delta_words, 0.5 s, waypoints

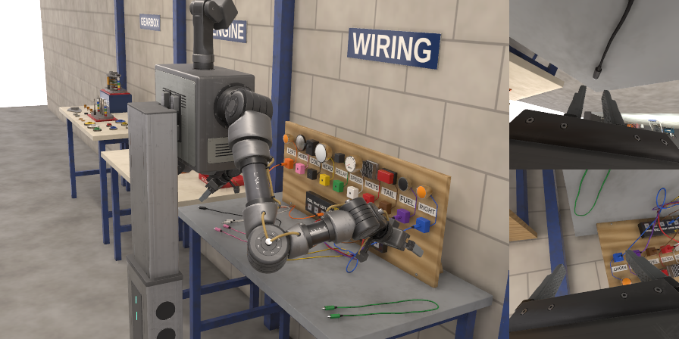R 426 632 1485, 60 57 57, -69 0 73, 110. L -203 808 2386, -60 77 21, -34 0 -94, 30. Base. Camera 865, 1 27 96, 100 -3 0

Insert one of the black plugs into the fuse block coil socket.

R right 0 L down 39 cw 1 B500500500
